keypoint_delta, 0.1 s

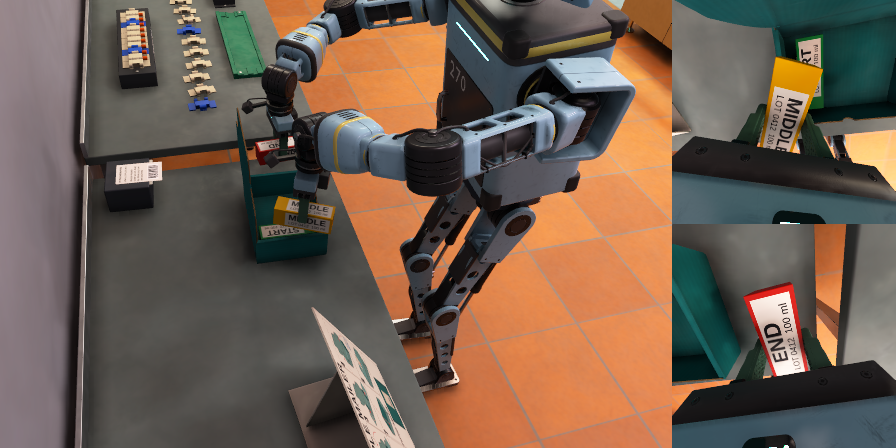R -93 998 1288, 1 100 -1, -34 1 94, 46. L -14 921 961, -6 99 -10, 14 11 98, 47. Base. Camera 1876, 4 71 71, 100 -6 0

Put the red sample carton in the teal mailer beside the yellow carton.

R500499500498501504502501496 L474511547496498508519506515 B500500500
